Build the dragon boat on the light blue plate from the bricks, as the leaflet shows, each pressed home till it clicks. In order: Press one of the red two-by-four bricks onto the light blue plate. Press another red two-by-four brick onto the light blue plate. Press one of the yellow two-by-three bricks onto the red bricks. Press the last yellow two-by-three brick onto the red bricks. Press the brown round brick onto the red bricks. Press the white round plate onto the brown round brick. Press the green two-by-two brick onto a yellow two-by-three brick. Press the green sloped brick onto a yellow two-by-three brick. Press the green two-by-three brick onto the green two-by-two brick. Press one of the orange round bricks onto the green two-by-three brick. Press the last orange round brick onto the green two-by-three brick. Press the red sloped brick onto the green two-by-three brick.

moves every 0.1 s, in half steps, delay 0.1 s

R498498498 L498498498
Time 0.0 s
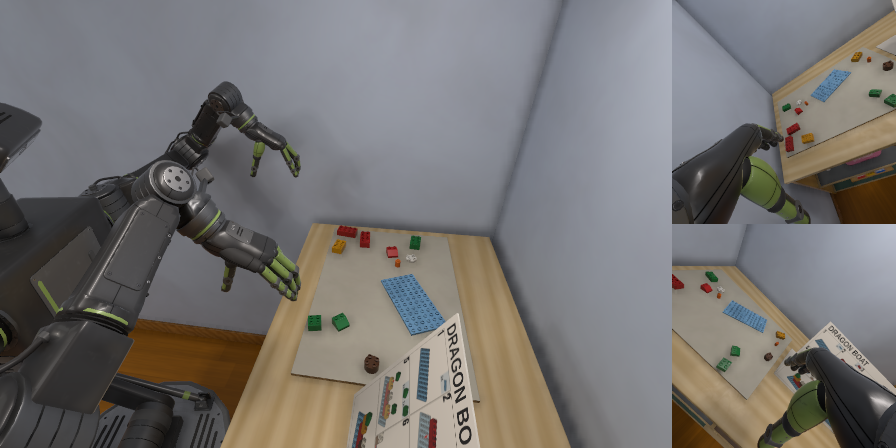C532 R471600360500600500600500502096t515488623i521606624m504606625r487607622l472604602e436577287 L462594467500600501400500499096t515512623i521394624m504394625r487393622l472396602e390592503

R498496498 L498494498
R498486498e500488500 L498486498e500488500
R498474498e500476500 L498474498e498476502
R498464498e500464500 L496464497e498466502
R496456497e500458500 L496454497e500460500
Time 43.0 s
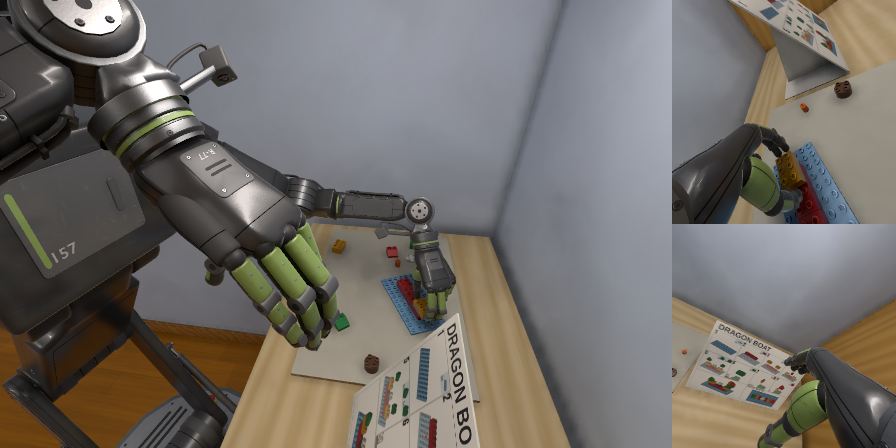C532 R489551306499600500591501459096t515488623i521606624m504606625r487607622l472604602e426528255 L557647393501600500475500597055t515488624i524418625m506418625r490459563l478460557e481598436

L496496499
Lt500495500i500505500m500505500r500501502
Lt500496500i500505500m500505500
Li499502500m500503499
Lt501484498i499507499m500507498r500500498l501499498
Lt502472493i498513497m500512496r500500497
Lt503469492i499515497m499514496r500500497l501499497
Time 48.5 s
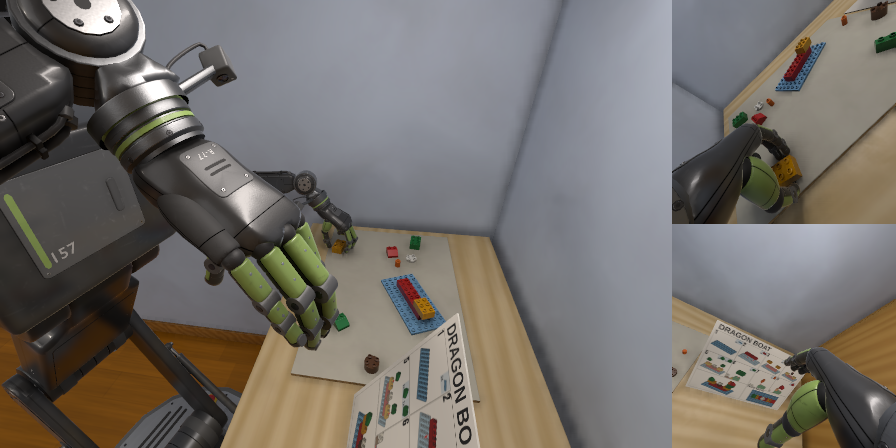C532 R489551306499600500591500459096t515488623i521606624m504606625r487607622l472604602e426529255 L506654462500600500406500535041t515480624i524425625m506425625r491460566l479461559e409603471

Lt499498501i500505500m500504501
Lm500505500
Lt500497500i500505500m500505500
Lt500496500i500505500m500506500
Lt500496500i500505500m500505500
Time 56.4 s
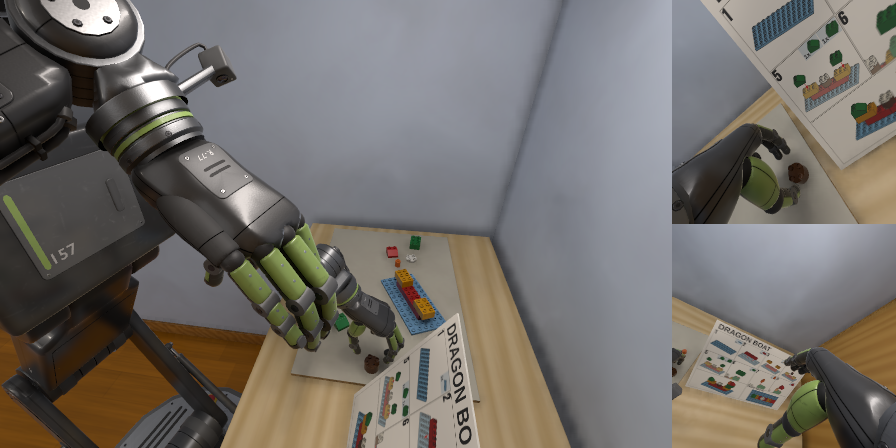C532 R489551306499600500591501459096t515488623i521606624m504606625r487607622l472604602e426529255 L523646361500600500402500522045t515483624i524423625m506423625r490460566l478461560e452624420

hold
hold
L498518500500498500500
L496538499
L496538499498498500500
L498526500
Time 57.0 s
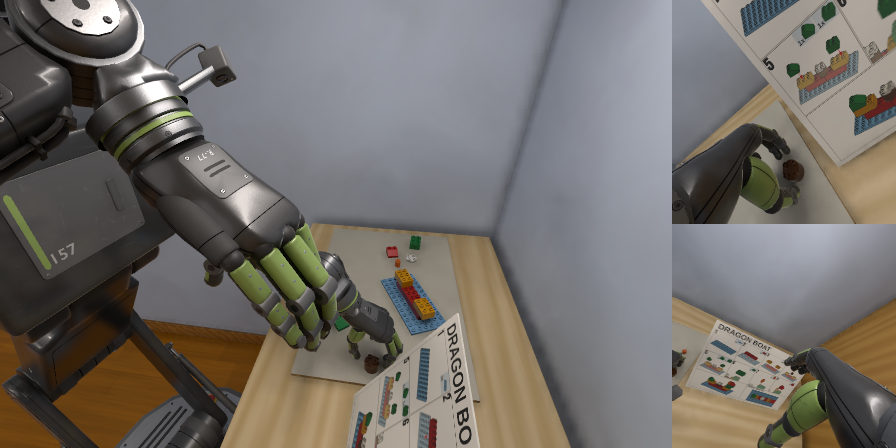C532 R489551306499600500591501459096t515488623i521606624m504606625r487607622l472604602e426529255 L522652361500600500402500521045t515483624i524423625m506423625r490460566l478461560e450625421

L498512500
L498504500
hold
hold
Lt500495500i500505500m500505500
hold
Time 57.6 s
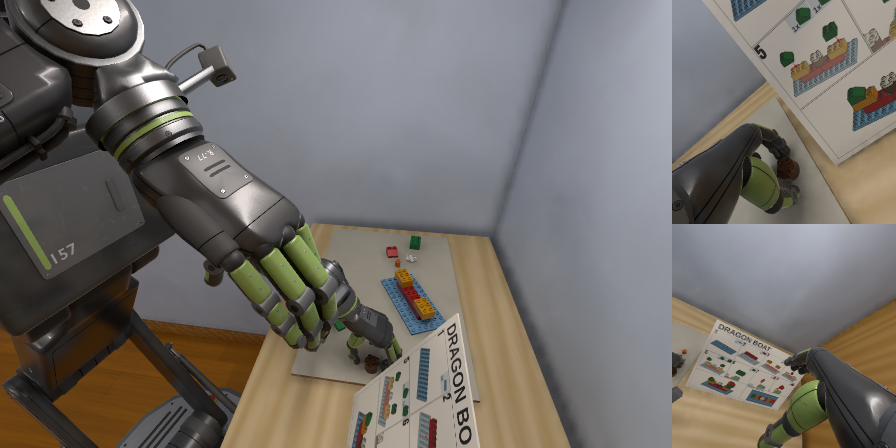C532 R489551306499600500591501459096t515488623i521606624m504606625r487607622l472604602e426529255 L523655361500600500402500520045t515483624i524423625m506423625r490460566l478461560e448625421

Lt500495500i500504500m500505500
Lt500496500i500504500m500505500
Lt500497500i500504500m500505500
Lt500496500i500504500m500505500
Lt500496500i500504500m500505500
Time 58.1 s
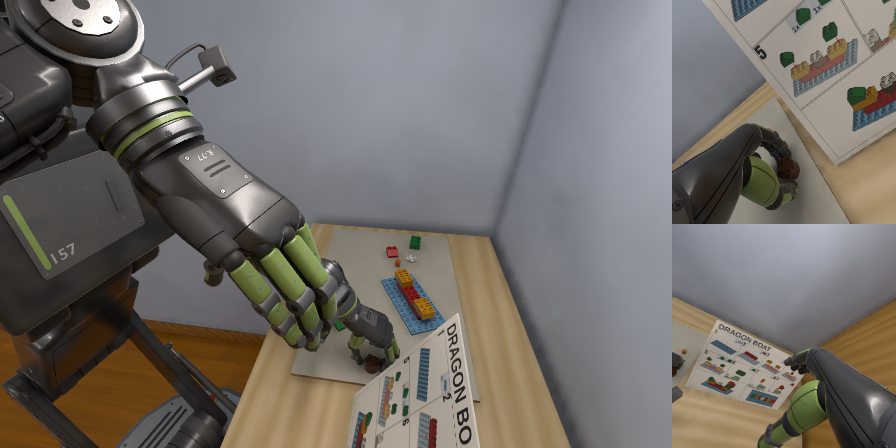C532 R489551306499600500591501459096t515488623i521606624m504606625r487607622l472604602e426529255 L523654361500600500402500520031t515477624i524431625m506432625r490460566l478461560e448625421

Lt500501500i500504500m500502500
Lt500499500i499500500
Lt501487497i499504499m500506498r500500499l501500499
Lt503474492i498509497m500511495r500500497l501500497
Lt503468488i498514495m499515493
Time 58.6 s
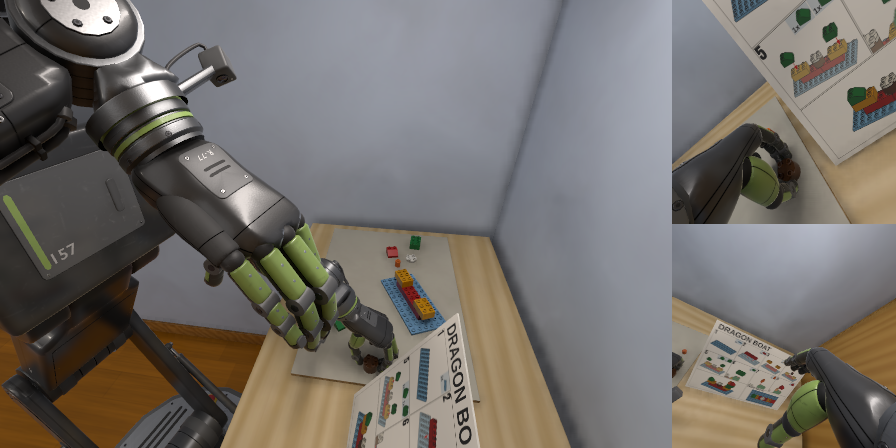C532 R489551306499600500591501459096t515488623i521606624m504606625r487607622l472604602e426529255 L523654361500600500402500520027t515475624i524433625m506434626r490460566l478461560e449625421

L500494502t503471489i498515495r500500497l501500497
L503480508500498500500t503471489m499515493r500500497l501499497
L511464520500494500500i498516495r500500497
L528460544500484500500m500515494r500500497l500500498
L544464569502472500500t502471489r500500497l500500498
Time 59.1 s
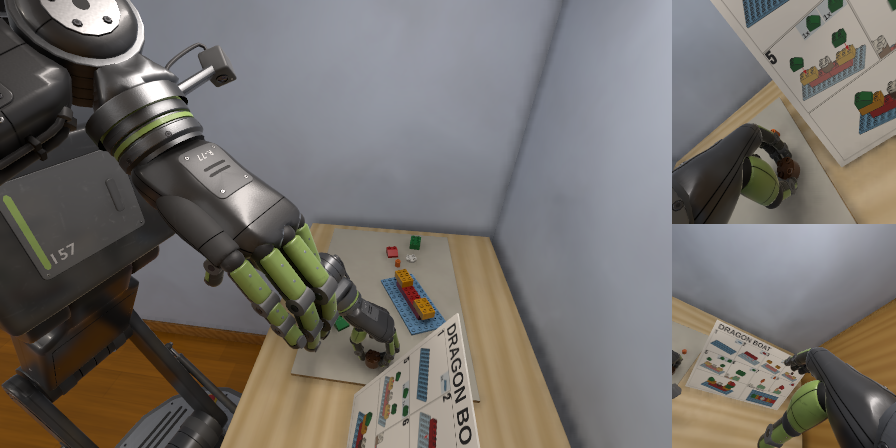C532 R489551306499600500591501459096t515488623i521606624m504606625r487607622l472604602e426529255 L524651363500600499402500518024t515473624i523434625m505435625r491460561l479460555e450625421

L554468585502462500500
L558470589500456500500
L557470591500454500500r499499498l500499499
L558470589502452500500e538480502
L556472585502456500500
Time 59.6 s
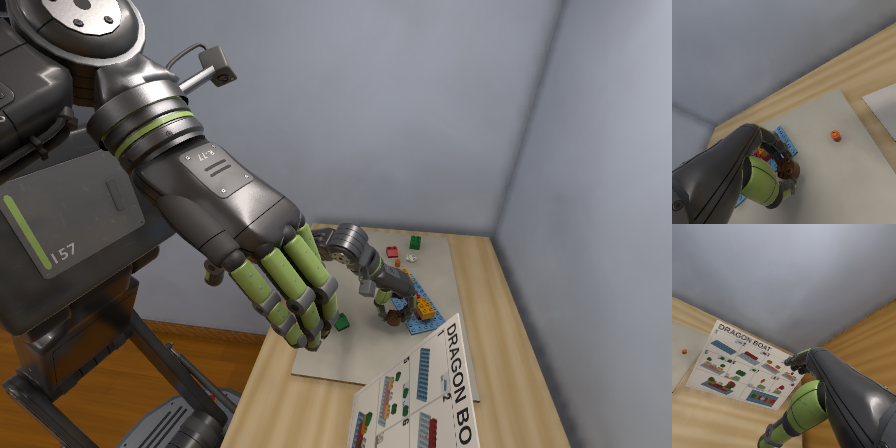C532 R489551306499600500591501459096t515488623i521606624m504606625r487607622l472604602e426529255 L538642384500600500401500484024t515473624i523434625m505435625r490460558l479460552e456622423

L553476580500460498500r500498499l500499499
L544490569500468498500
L534504558502478500500
L519518535502488500500
L510526518500494498500
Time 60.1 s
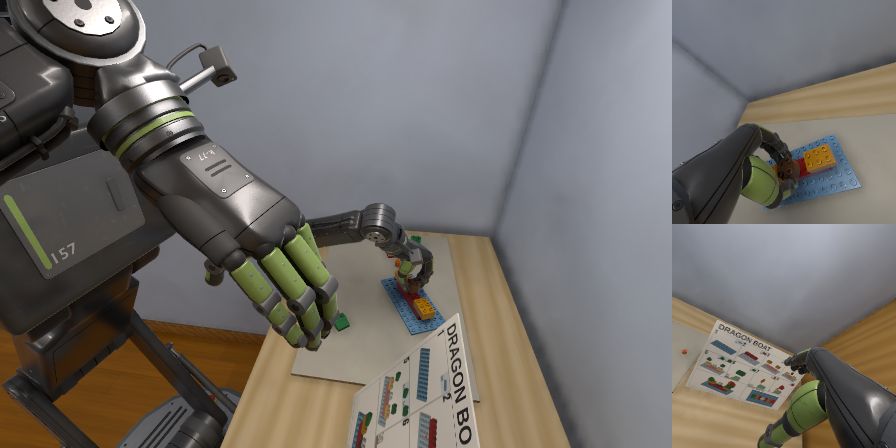C532 R489552306499600500591501459096t515488623i521606624m504606625r487607622l472604602e426529255 L551639404499600500412500452024t515473624i523434625m505435625r490458556l478459551e464617424

L501526504
L498516500
L498508498
hold
L496500499
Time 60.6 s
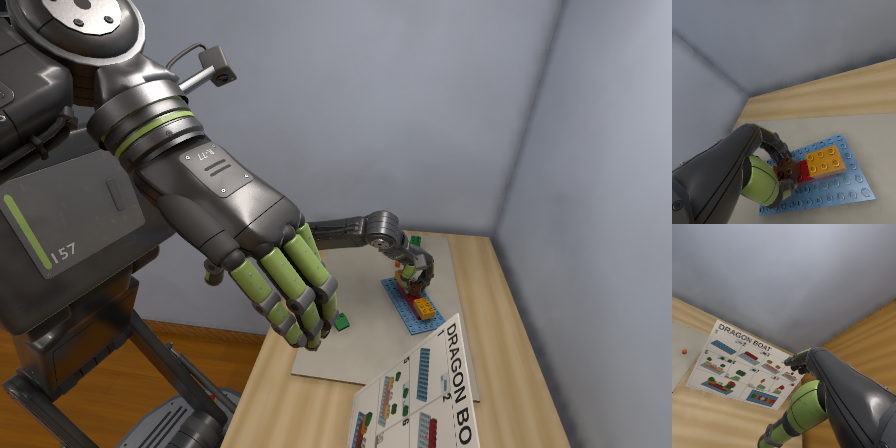C532 R489551306499600500591501459096t515488623i521606624m504606625r487607622l472604602e426529255 L553645407500600500413500450024t515473624i523434625m505435625r490458556l478459551e463617424

L496498499500498500500
hold
L498496500500500500500
L498498500t501471489
hold
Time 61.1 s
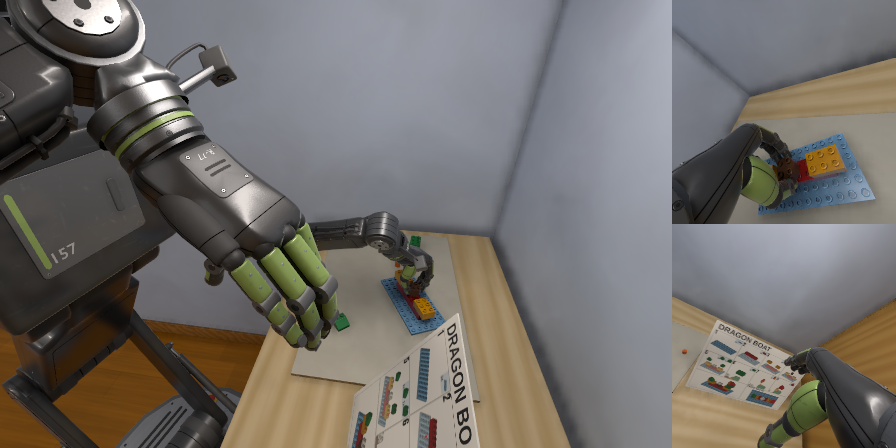C532 R489551306499600500591501459096t515488623i521606624m504606625r487607622l472604602e426529255 L553645407500600500414500450024t515473624i523434625m505435625r490458556l478459551e463618424

hold
hold
L498500500500504500500
L496502499500508500500
L496504501
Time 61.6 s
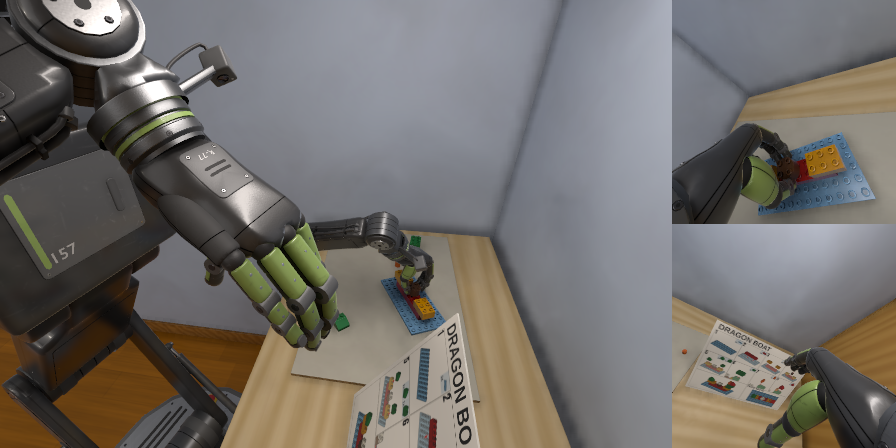C532 R489551306499600500591501459096t515488623i521606624m504606625r487607622l472604602e426529255 L553645407500600500413500451024t514473624i523434625m505435625r490458556l478459551e463618424

L498504502
L498504500500502500500
L498506500
L498512502
L496520501
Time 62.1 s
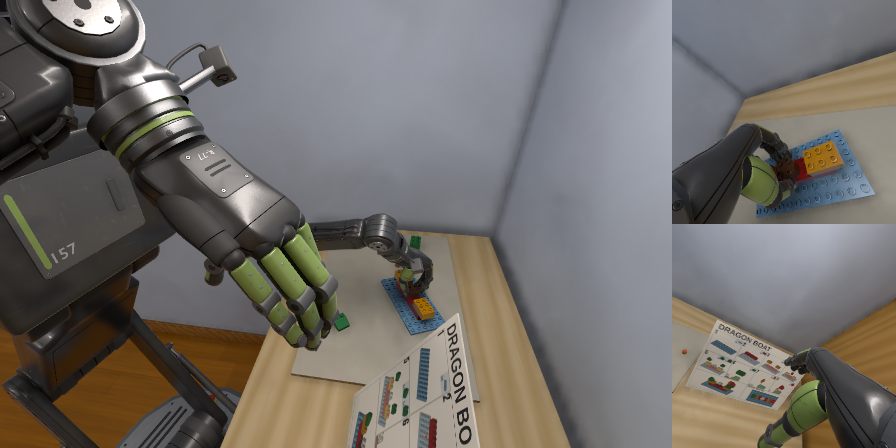C532 R489551306499600500591501459096t515488623i521606624m504606625r487607622l472604602e426529255 L553647407500600500411500454023t514473624i523434625m505435625r490458556l478459551e462618425

L493524503
L493526503
L493526503
Lt504470489i499514496
hold
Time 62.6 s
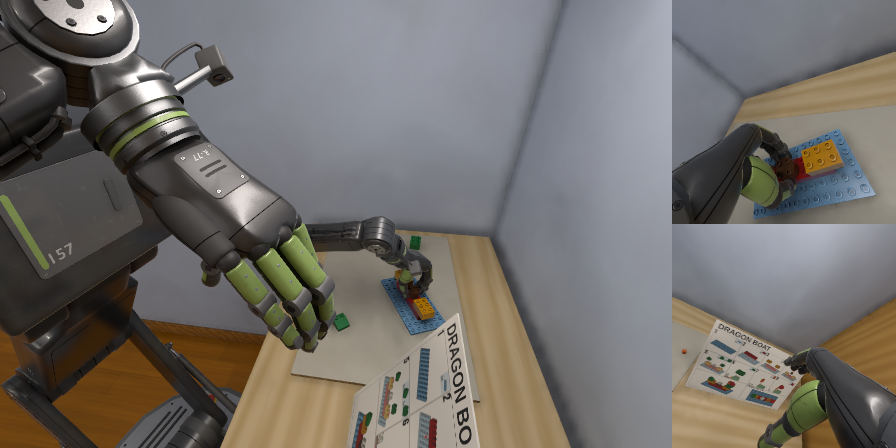C532 R488551306500600500591500459096t515488623i521606624m504606625r487607622l472604602e426529255 L553648407502600500411501454023t514473624i523434625m505435624r490458556l478459551e461618425

hold
L496510499t502484496i498507498m500507498
L498498500t499500500i499500500m500501500
L498496498t500502500i499498500m500498500
L498490500t500504500i500496500m500496500
L496476499t500508500i500490500m500490500r500501502l500501501
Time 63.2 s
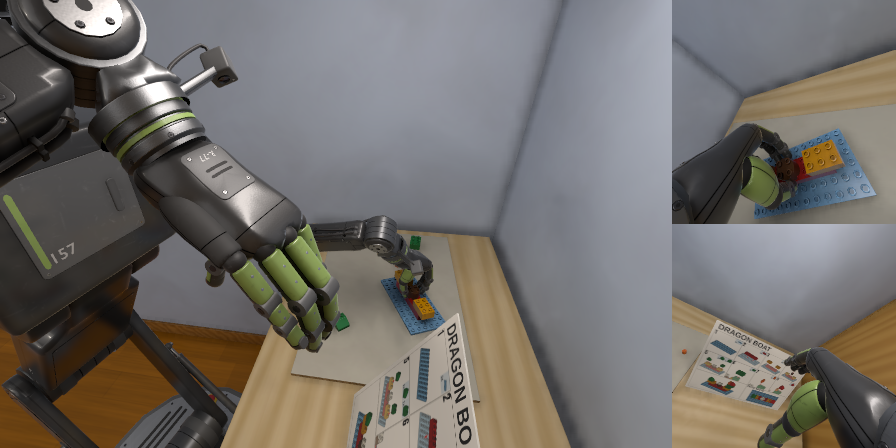C532 R489552306499600500591501459096t515488623i521606624m504606625r487607622l472604602e426529255 L553648407500600500411500454027t514476624i524433625m505434625r490458556l478459551e462618425

L498460500t501508500i500491500m501490500r500503503l501503503
L498454500t501505500i500495500m501494500r500501506l501502505
L498458500t501501500r500501504l500501503
L498474500l500500502
Lr500500502l500500502
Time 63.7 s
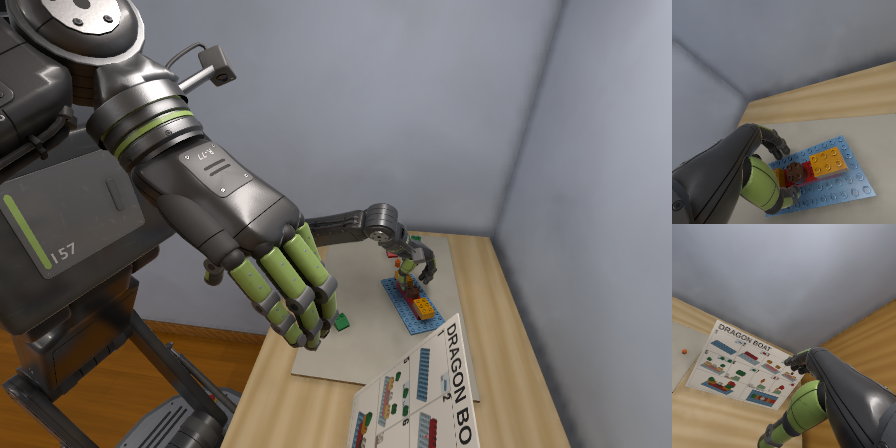C532 R489551306499600500591500459096t515488623i521606624m504606625r487607622l472604602e426528255 L553640407500600500411500454045t515483624i524424625m506424625r490460561l479461555e464617425

Lr500500502
Lr500500502l501500502
Lr500500502
Lt500503501i499496501m500504498
Lt500512502i497486502m499520488
Lt500521501i495480501m499527472l500500501
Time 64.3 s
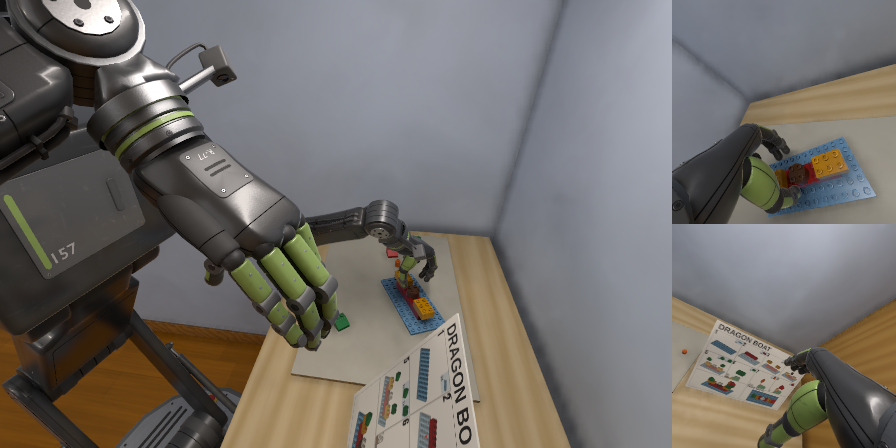C532 R489551306499600500591501459096t515488623i521606624m504606625r487607622l472604602e426529255 L553639407500600500411500454046t515485625i523421626m506427623r490460565l479461558e465616425

Lt500523498i494478498m500525459r500500501
Lt500516497i494485497m501512465
Lm501504484
Lm500501494
Lm500500497
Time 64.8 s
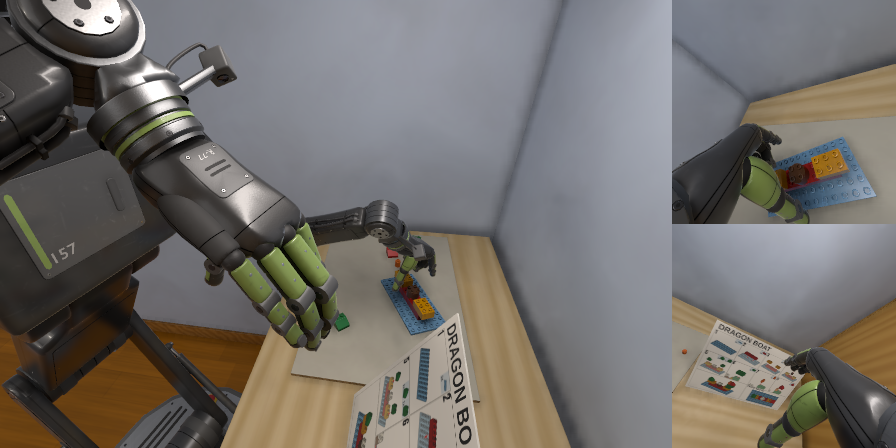C532 R489551306499600500591501459096t515488623i521606624m504606625r487607622l472604602e426529255 L553639407500600500411500454070t515511623i515396624m506457578r490460566l479461559e465616425

L498496502t500495501i500505501
L501484510500498500500t500489501i500512501
L502476527500494500500t500486500i500511500e510490516
L506488555500482500500t500488497i500507498
L510508582500470500500t500490491i500509488
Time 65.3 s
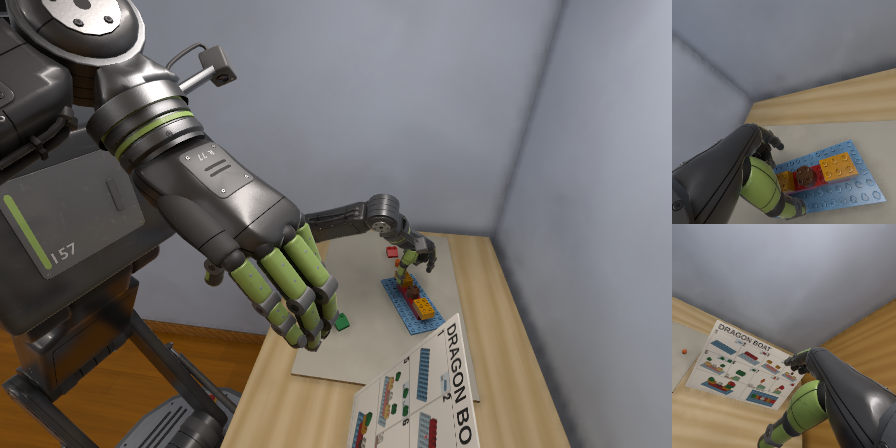C532 R489551306499600500591501459096t515488623i521606624m504606625r487607622l472604602e426529255 L554636411500600500413500450051t515498624i515410626m506456575r490460566l479461559e466615426

L512522597500460500500t501488483i501512482
L514526599500456500500t501491486i501510485
L514526595502456500500t499497498i500500501m500500499
L511524589502458498500t500491498i501506500m500500497r500500498l500499498
L509522576502466498500t500497499i501502498m500500499r499500500l500499500
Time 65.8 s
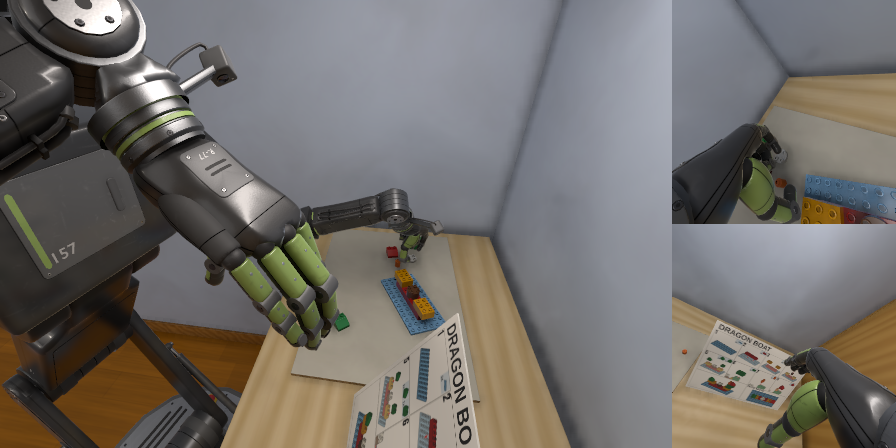C532 R489551306499600500591500459096t515488623i521606624m504606625r487607622l472604602e426529255 L558643437499600500438499422031t516485610i516421612m506456574r490460566l479461559e468613430

L507522562500474500500t500492496i501509493m500500498r500500498l500500499
L506522545500482500500t501486493i502514492m500500497r500500497l500500498
L502522529502488498500t500503499i499497500m500500502r500500501l500500501
L500520514502494498500m500500503
L497514504m500500502r500500502
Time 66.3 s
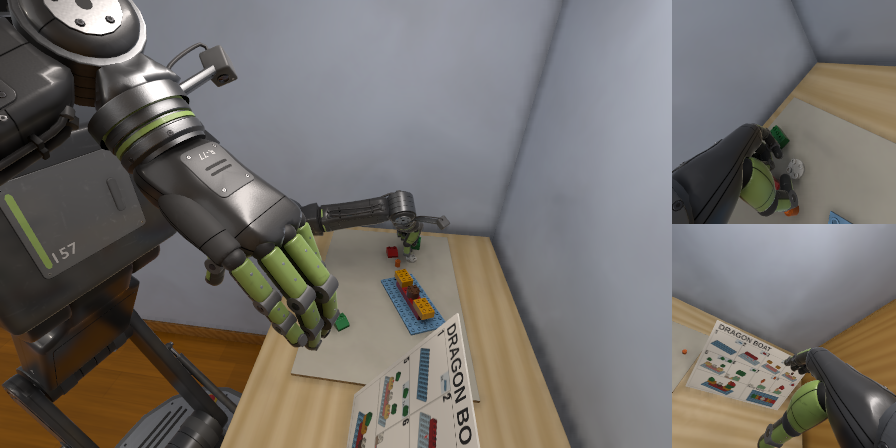C532 R489551306499600500591500459096t515488623i521606624m504606625r487607622l472604602e426529255 L560650450500600500454500411017t516476606i517430606m506457573r490460564l478461558e471610431

L498506500t500504500m500500501r500500501
L496502497i500499500
hold
hold
hold
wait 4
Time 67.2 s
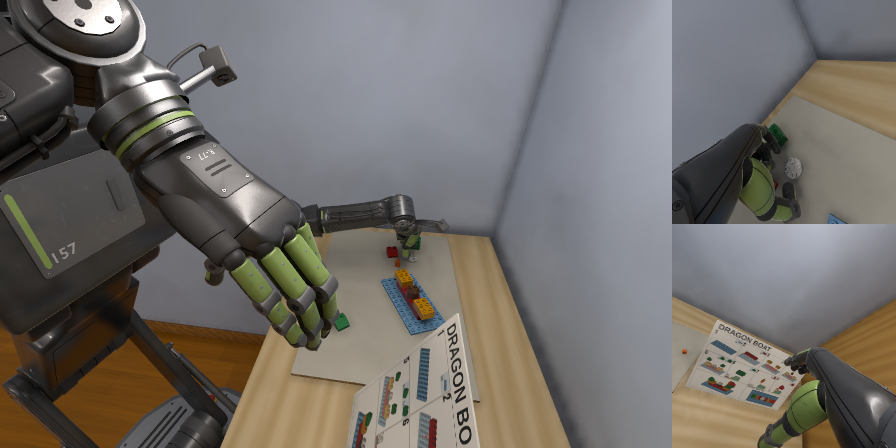C532 R489551306499600500591501459096t515488623i521606624m504606625r487607622l472604602e426529255 L560652450500600500454500411027t516482606i516424608m506456575r490460566l478461559e471610431

L500506498500498500500
L502518498500496500500
L500526498
L500526500
L498518500
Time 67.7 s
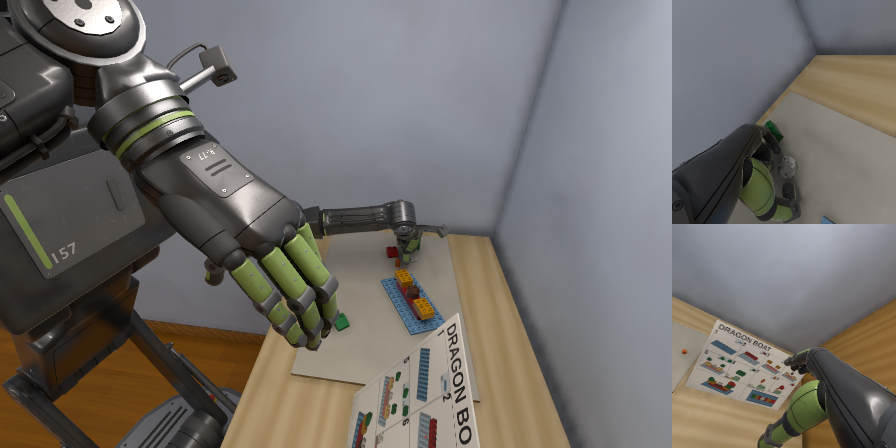C532 R489551306499600500591501459096t515488623i521606624m504606625r487607622l472604602e426529255 L560657450500600500456500410027t516482606i516424608m506456575r490460566l478461559e471610430

L498508500
L498504500
L498504500
hold
L496500499
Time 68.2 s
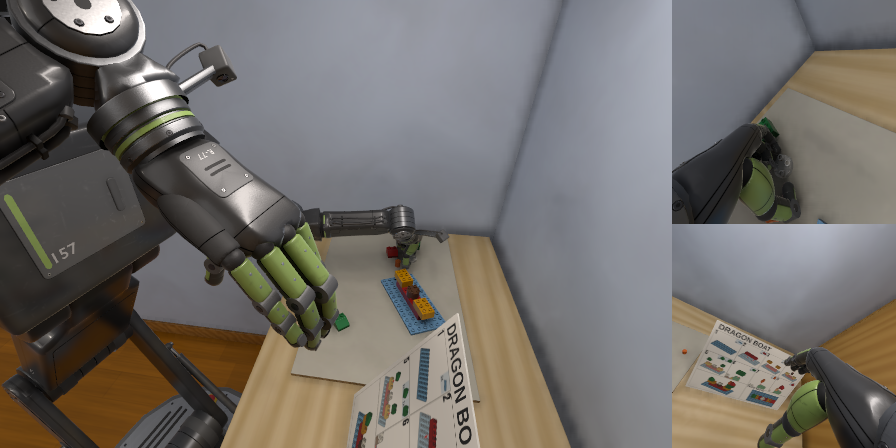C532 R489551306499600500591500459096t515488623i521606624m504606625r487607622l472604602e426529255 L560659450500600500456500410027t516482606i516424607m506456575r490460566l478461559e472610429

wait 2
Lt500495500i500505500
hold
Lt501496500
Lt501498500i501505501
hold
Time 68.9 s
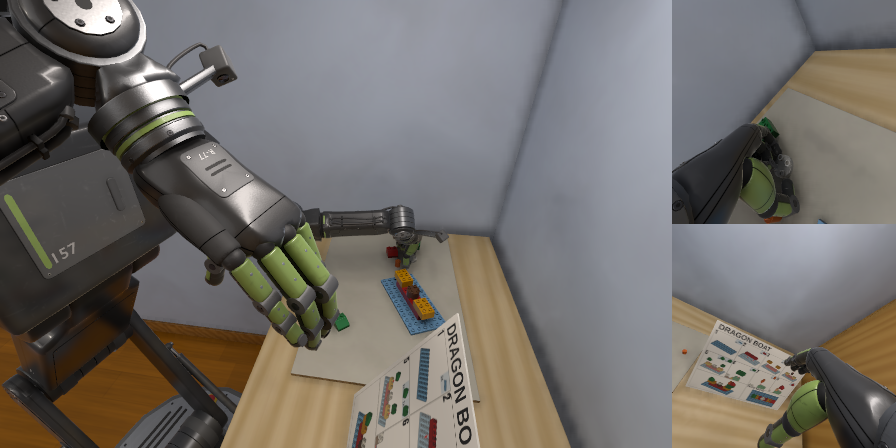C532 R489551306499600500591501459096t515488623i521606624m504606625r487607622l472604602e426529255 L560659451500600500456501410021t517478606i517428607m506456575r490460566l478461559e471610429

Lt500501500i501505500
Lt499504500i500505500
Li500505500
Li500505500
Lt500501500i501505500
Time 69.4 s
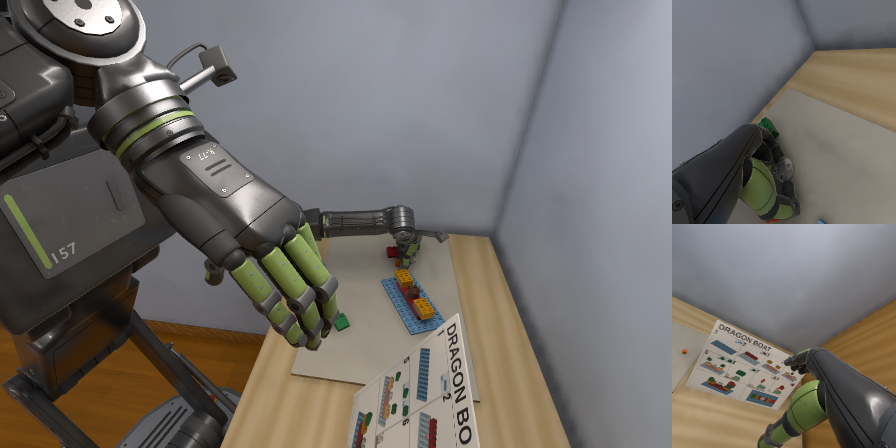C532 R489551306499600500591501459096t515488623i521606624m504606625r487607622l472604602e426529255 L560659451500600500456500410020t516480606i517434607m506457575r490460566l478461559e471610429

Li500505500
Li500500501
Lt500497499i500501499m500500499r500500499
Lt501494499i501503498m500500497r500500497l501500498
Lt501493499i501505498
Lt500496499m500500497r500500497l501500497
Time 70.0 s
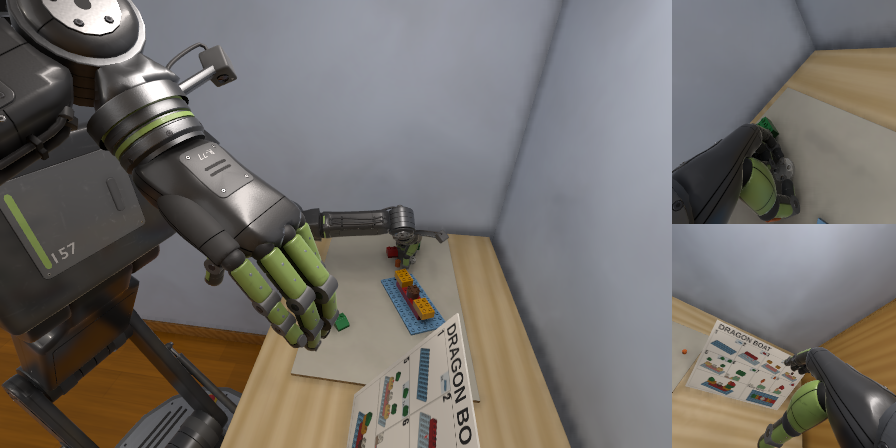C532 R489551306499600500591501459096t515488623i521606624m504606625r487607622l472604602e426529255 L560660450500600500456500410017t517478606i518436607m506456572r490460564l479460558e471610429

L498496500i501506498m500500497r500500497
L500490500m500500497r500500497l501500498
L500484500m500500497r500500497l500500498
L498478502
L496468499i501507497m500500497r500499497l500500498
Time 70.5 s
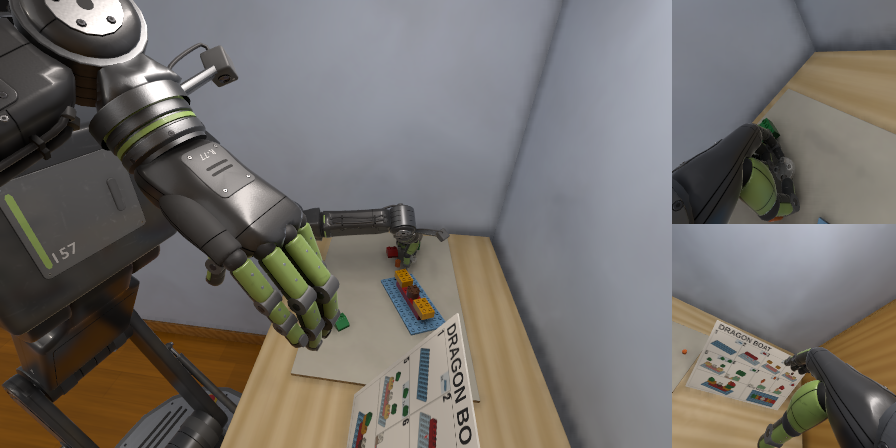C532 R489552306499600500591501459096t515488623i521606624m504606625r487607622l472604602e426529255 L560658450500600500456500410016t517477607i518435608m506456568r490460560l479460555e472610429

L497454495
L495446477500514500500m500500497r500499498l500499498e496500512
L491448448500538500500
L486460427500560500500
L485474421498572500500m500499499r499499499l500499499
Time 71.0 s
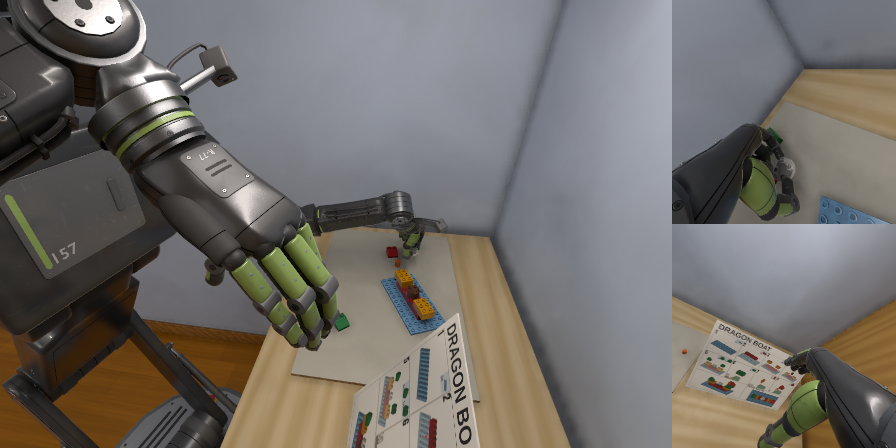C532 R489551306499600500591501459096t515488623i521606624m504606625r487607622l472604602e426529255 L559646443500600500439500420016t517477607i518436608m506456564r490459557l478459552e469611432

L485484423498576500500
L487490425500578500500
L486490429500578500500m500499499r500498499
L488490432498572500500
L487490433498566498500
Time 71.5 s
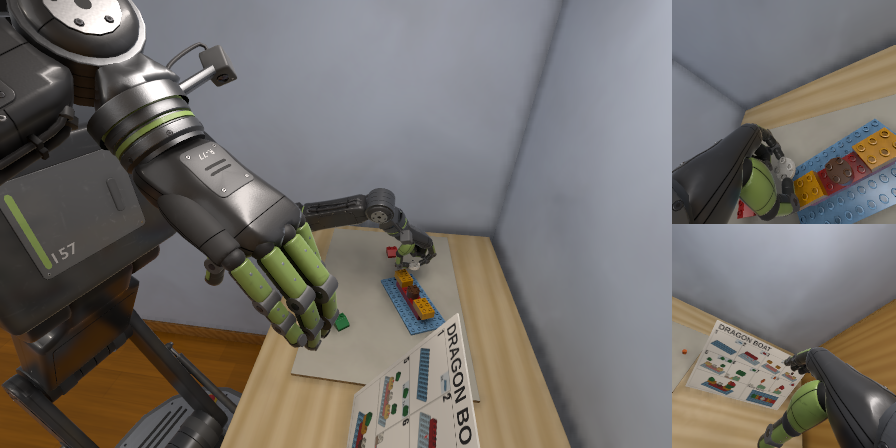C532 R489551306499600500591501459096t515488623i521606624m504606625r487607622l472604602e426529255 L556643423499600501402500479017t517477607i518436608m506455563r490457556l478458551e462614438

L489492440498556498500
L489496448498546500500
L493500454498534500500
L493506467498522500500
L495508481498512500500
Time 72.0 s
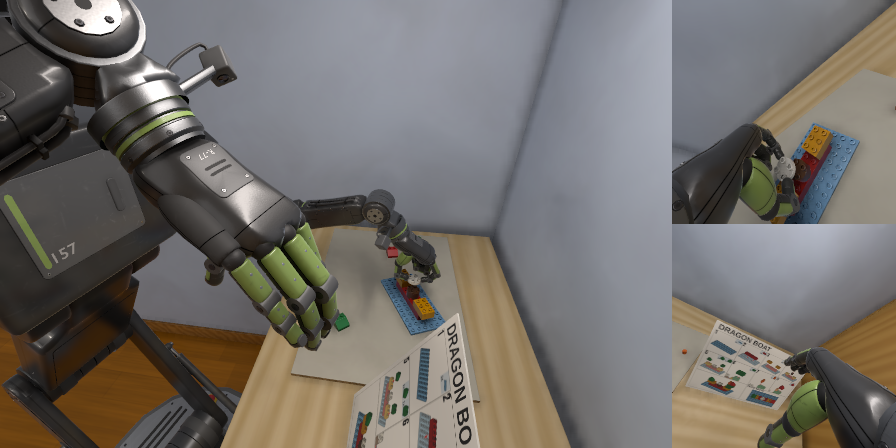C532 R489551306499600500591501459096t515488623i521606624m504606625r487607622l472604602e426529255 L554643408500600501402500522017t517477607i518436608m506455562r490457556l478458551e462613442

L497508493
L498506498
hold
hold
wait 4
L498502500500496500500
